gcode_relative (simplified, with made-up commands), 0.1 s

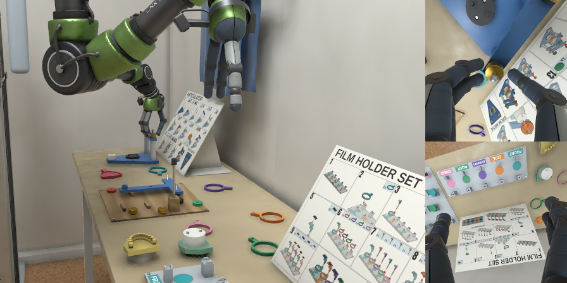R 301 -470 393, 0 1 -100, 14 99 1, 126, tips 0 -75 146, 12 74 147, -12 74 147. L 426 559 121, -2 -1 -100, 89 46 -2, 33, tips 0 25 146, 12 -25 147, -12 -25 146. Base. Camera 17 -1170 481, 35 91 -22, 94 -35 3

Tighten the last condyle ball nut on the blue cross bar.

T2 G91 G1 X0.0 Y0.0 Z0.0 A0.0 B0.0 C0.0 S22.0
